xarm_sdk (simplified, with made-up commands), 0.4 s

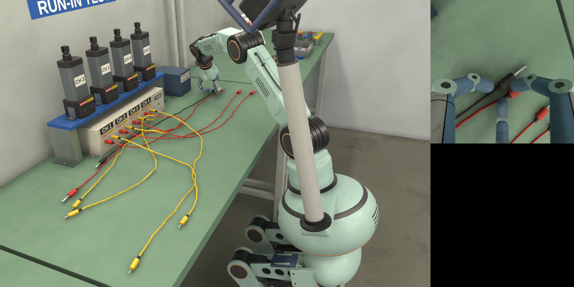R 505 -442 15, -2 -43 -90, -90 -39 20, 28, tips 0 -22 133, 19 11 133, -19 11 132. Base. Camera -189 1077 631, 36 -80 -48, -92 -40 -3
arm.set_servo_cartesian([505.3, -442.3, 15.2, 167.2, -22.1, -61.4])
arm.set_gripper_position(168)
arm.move_thumb(0.0, -22.0, 132.6)
arm.move_index(19.2, 11.2, 133.1)
arm.move_middle(-19.0, 11.0, 132.4)
base.move(0.0, 0.0, 0.0)

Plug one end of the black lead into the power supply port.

arm.set_servo_cartesian([505.8, -444.0, -6.4, 167.3, -22.1, -61.4])
arm.set_gripper_position(119)
arm.move_thumb(0.0, -18.0, 132.6)
arm.move_index(15.4, 8.4, 132.6)
arm.move_middle(-15.3, 9.0, 132.7)
